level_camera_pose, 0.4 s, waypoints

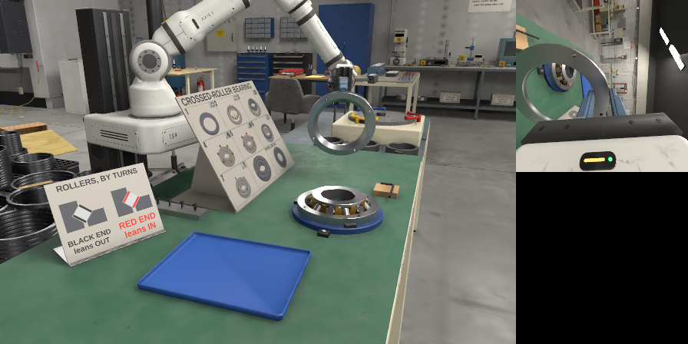R 228 145 1092, -19 18 -97, -2 -98 -17, 27. Base. Camera 389, 0 31 95, 100 1 0
R557536523481518403498402483027 B500500500

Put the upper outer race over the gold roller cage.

R558539482441517421490401486000
